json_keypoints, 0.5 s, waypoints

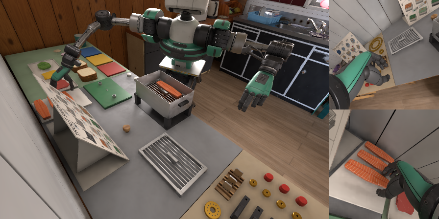R 557 -492 52, 1 5 -100, 89 -45 -1, 54, tips 15 12 124, 21 81 125, 4 81 125, -12 81 122, -28 84 109. L 480 401 232, -1 0 -100, -97 26 1, 24, tips 15 -28 125, 23 -67 125, 6 -67 125, -10 -40 66, -21 -40 59. Base. Camera 1095 291 638, -72 -25 -65, -39 92 7
{"right": {"points": [555.8, -498.2, 171.6, 524.4, -475.8, 52.1, 590.5, -508.8, 51.4], "thumb": [14.8, 12.3, 124.3], "index": [20.9, 81.4, 125.3], "middle": [4.0, 81.1, 125.2], "ring": [-12.3, 81.4, 121.6], "little": [-28.1, 84.0, 109.4]}, "left": {"points": [481.1, 401.2, 352.4, 459.0, 406.4, 232.6, 501.3, 395.1, 232.3], "thumb": [15.1, -27.8, 124.8], "index": [23.3, -66.7, 125.4], "middle": [6.1, -66.5, 125.4], "ring": [-9.8, -40.1, 66.0], "little": [-21.0, -39.7, 59.1]}, "base": [0.0, 0.0, 0.000]}

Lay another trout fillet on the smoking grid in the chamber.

{"right": {"points": [558.4, -498.5, 151.1, 526.5, -476.6, 31.7, 593.4, -508.6, 30.9], "thumb": [14.9, 12.1, 124.3], "index": [20.9, 81.5, 125.3], "middle": [4.0, 81.2, 125.2], "ring": [-12.3, 81.5, 121.6], "little": [-28.0, 84.1, 109.4]}, "left": {"points": [481.3, 401.2, 352.4, 459.4, 406.3, 232.5, 501.3, 395.1, 232.2], "thumb": [15.2, -27.8, 124.8], "middle": [6.1, -67.0, 125.3], "ring": [-9.9, -40.1, 66.2], "little": [-20.8, -39.6, 59.1]}, "base": [0.1, 0.1, 0.000]}
